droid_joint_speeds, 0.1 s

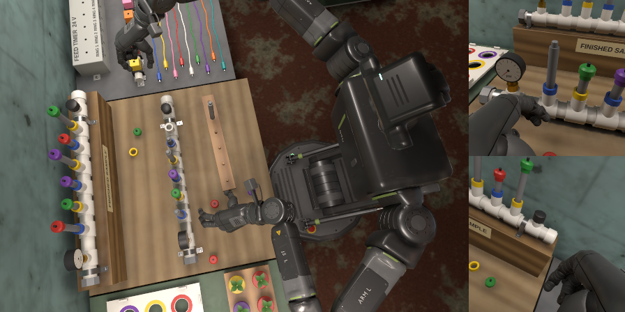R joints 118 56 -92 76 95 -67 26, 634 -338 211, 0 25 -97, 100 -1 0, 25, tips 16 19 124, 15 75 125, 6 44 74, -10 41 66, -21 39 59. L joints 101 43 -103 132 28 -74 144, 494 64 57, 32 -56 -76, -88 -47 -2, 80, tips 15 -1 124, 23 -94 125, 6 -97 125, -10 -40 66, -21 -39 60. Torso joints 179. Base. Camera 464 193 991, -6 -27 -96, -98 19 0

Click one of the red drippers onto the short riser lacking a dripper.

[-0.01, 0.00, -0.01, 0.01, 0.00, 0.01, 0.00, 0.74, 0.000, 0.000, 0.000, 0.000, 0.000, 0.000, 0.000, 0.000, 0.000, 0.000, 0.000, 0.000, 0.000, 0.000, 0.000, 0.39, -0.46, -0.11, -0.40, 0.90, -0.24, -0.92, 0.40, 0.001, -0.055, 0.002, 0.000, 0.052, 0.001, 0.000, 0.035, 0.002, 0.000, 0.000, 0.000, 0.000, 0.000, 0.000, 0.005, 0.000, 0.000, 0.00]
